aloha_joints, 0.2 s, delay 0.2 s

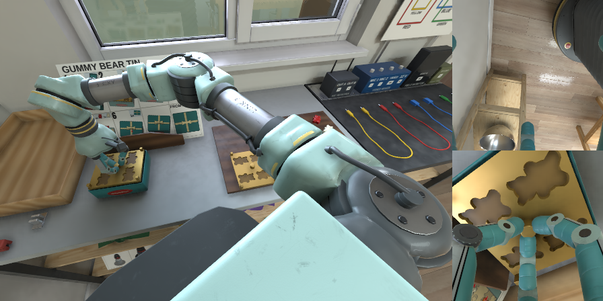R joints 92 4 -95 70 -119 105 121, 546 30 71, -1 -2 -100, -5 100 -2, 9, tips 0 -13 145, 12 7 145, -9 6 145. L joints 36 117 -33 139 -99 93 -69, 223 431 168, 0 0 -100, 30 -95 0, 142, tips 0 82 147, 71 -41 147, -71 -41 147. Torso joints 355. Base. Head -37 50. Camera 86 -44 525, 51 -39 -77, -61 -80 0
[0.635, 2.038, -0.579, 2.433, -1.728, 1.622, -1.196, 1.00, 0.000, 0.082, 0.147, 0.071, -0.041, 0.147, -0.071, -0.041, 0.147, 1.603, 0.061, -1.665, 1.222, -2.084, 1.833, 2.104, 0.06, 0.000, -0.013, 0.145, 0.012, 0.007, 0.145, -0.009, 0.006, 0.145, 0.355, 0.000, 0.000, 0.000, -0.652, 0.875]

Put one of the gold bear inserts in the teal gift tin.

[0.636, 2.039, -0.579, 2.433, -1.728, 1.622, -1.196, 1.00, 0.000, 0.082, 0.147, 0.071, -0.041, 0.147, -0.071, -0.041, 0.147, 1.591, 0.063, -1.668, 1.223, -2.090, 1.822, 2.109, 0.06, 0.001, 0.007, 0.133, -0.012, -0.012, 0.125, 0.012, -0.007, 0.130, 0.355, 0.000, 0.000, 0.000, -0.651, 0.875]
